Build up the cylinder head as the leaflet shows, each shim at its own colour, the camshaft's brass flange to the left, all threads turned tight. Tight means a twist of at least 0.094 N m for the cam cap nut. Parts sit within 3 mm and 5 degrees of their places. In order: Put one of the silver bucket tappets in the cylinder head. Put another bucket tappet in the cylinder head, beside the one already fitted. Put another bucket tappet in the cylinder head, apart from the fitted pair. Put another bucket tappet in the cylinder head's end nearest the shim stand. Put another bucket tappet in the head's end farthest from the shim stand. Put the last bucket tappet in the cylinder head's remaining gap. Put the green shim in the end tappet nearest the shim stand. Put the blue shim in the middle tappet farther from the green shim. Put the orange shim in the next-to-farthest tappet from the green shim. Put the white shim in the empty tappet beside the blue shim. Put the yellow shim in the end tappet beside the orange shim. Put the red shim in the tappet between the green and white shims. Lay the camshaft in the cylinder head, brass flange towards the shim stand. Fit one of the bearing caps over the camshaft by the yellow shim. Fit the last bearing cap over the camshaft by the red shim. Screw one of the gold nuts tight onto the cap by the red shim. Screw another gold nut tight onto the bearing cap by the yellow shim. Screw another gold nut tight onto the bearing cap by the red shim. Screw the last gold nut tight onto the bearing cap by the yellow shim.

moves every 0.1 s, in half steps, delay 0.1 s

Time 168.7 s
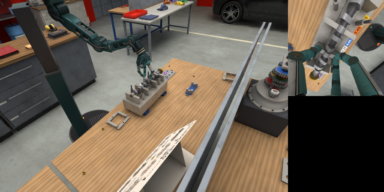C541 R490649479500600500420500560026t500448652i505503653m495503653e416605514

hold
hold
R500500500
R493498496500504500500t500518500i493496490m506496490
R478494489500510500500t500513500i527516499m472516499
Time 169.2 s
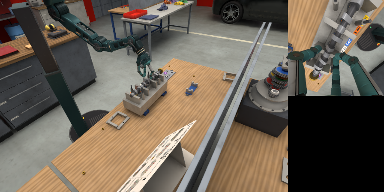C541 R490649478500600500420500561023t500452653i505503653m495503652e416605514

R460490479500516500500t500503500i534519500m465520500
R447486470500522500500t500489500i537521503m463521503
R434482463500528500500t500484500i527516501m474515501
R424480460499532502500t500483500i520512500m480511500
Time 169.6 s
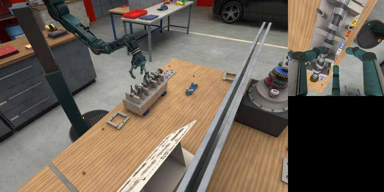C541 R479647472501600500431500572082t500450653i542524653m458524653e410610512

R419478456499532502500t500483500i517510499m483510499
R419478456502534501500t500483500i516509499m484509499
R419480456502534501500t500485500i516509499m485509499
R419480456500534503500t500483500i515509500m485509500
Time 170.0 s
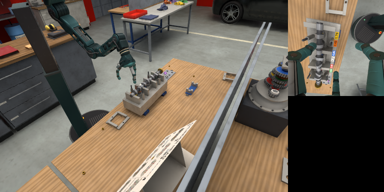C541 R459642461501600500454500589134t500426653i565538653m435538653e403616509

R421478457499532502500t500489500
R423480457500532500500i505503500
R429482462502530501500t500498500
R443484468500524503500
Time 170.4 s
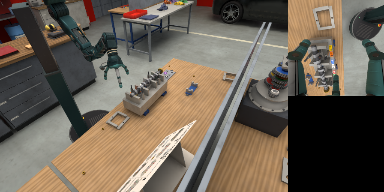C541 R443637453501600500476500597148t500416653i573542653m427542653e397618504

R463490478499516502500
R484496491
hold
hold
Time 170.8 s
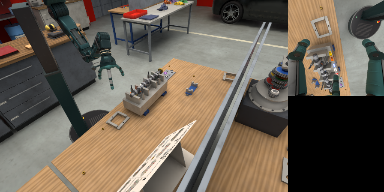C541 R439636451500600500481500598148t500416653i573542653m427542653e396618503

hold
hold
hold
R503502500
hold
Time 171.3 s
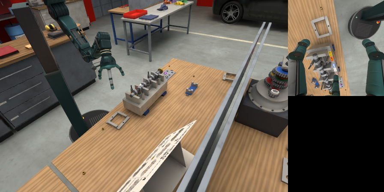C541 R440637451500600500481500598148t500416653i573542653m427542653e396618503

R502500501
hold
hold
R500502500
R500514500e501512498
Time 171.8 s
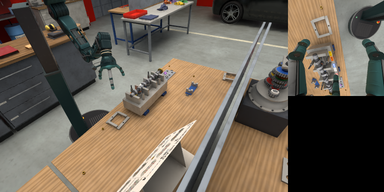C541 R440637451500600500481501598148t500416653i573542653m427542653e396618503

R500528500e501528498
R499542502e500540500
R500550500e496544502
R500548500e499542502
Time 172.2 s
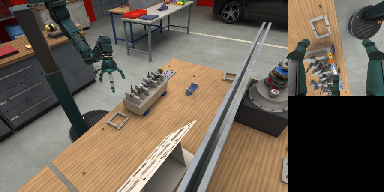C541 R440645451500600500481500598148t500416653i573542653m427542653e395626504

R499542502e500540500
R499538502e501538498
R500538500e501538498
R500540500e501540498
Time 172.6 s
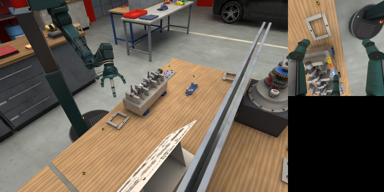C541 R440655451500600500481500598148t500416653i573542653m427542653e395634504

R500540500e501540498
R500538500e501540498
R500540500e501540498
R500536500e501540498
